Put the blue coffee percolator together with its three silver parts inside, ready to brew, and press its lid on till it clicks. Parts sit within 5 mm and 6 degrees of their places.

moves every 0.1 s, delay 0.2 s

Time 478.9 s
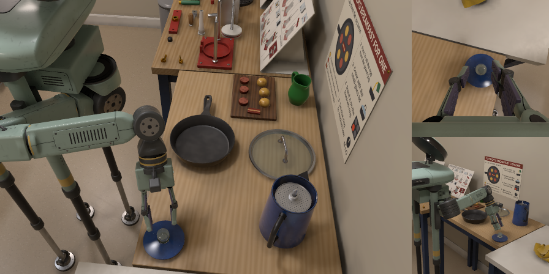C549 R476695353508586450401501485046e382643368

hold
hold
R501504499
R501512498
R501518497
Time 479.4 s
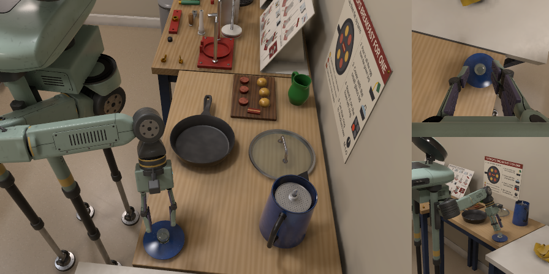C549 R476696353508587451401500485046e382644368

R501521496
R501518496
R500515497
R500509499
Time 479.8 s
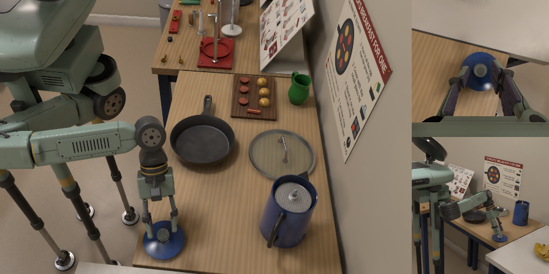C549 R477703351508587451401500485046e383646366

hold
hold
R500500500500500500460
R500500500500500500460
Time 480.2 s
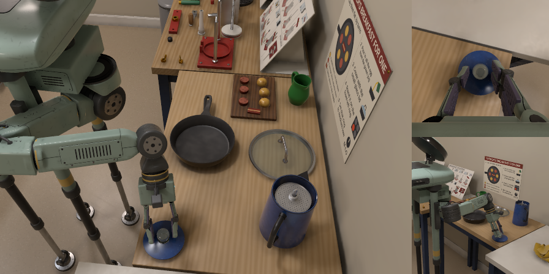C549 R477707351508587451401500485046e383648365

R500500500500500500460
R500500500500500500462
hold
hold
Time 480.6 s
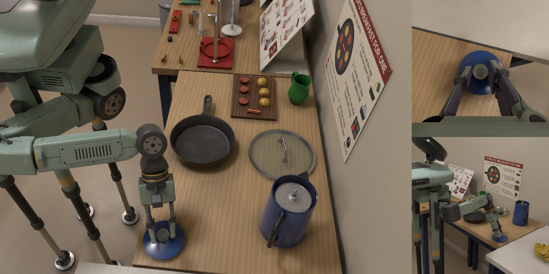C549 R477707351508587451401500485031e383648365

hold
hold
hold
R501493500500499500500
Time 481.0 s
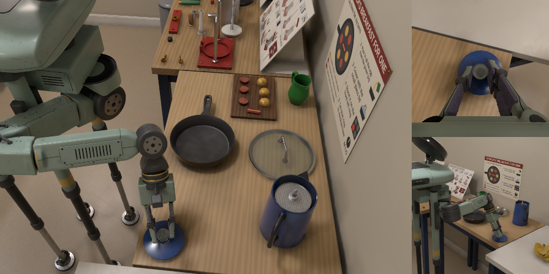C549 R477707351508587451401500485030e383648365

R504483500500498500500
R512474501500496500500
R522466502500492500500
R529463504500489500500
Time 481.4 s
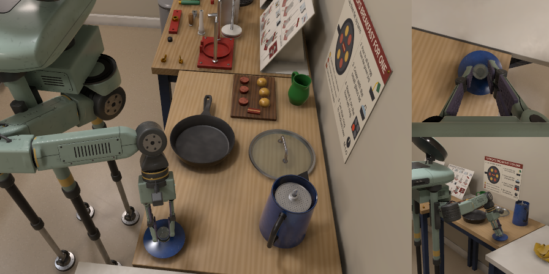C549 R477704351509587451401500483030e383647366

R534461504500488500500
R537463504500487500500
R538465505500485500500
R540466505499484499500e529498491
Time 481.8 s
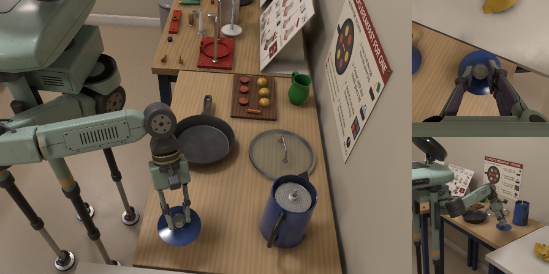C549 R489688352515587453405500469030e391641364

R541467505499485499500e536508486
R543470505500485500500e538507487
R545472506500484500500
R545475506499484499500
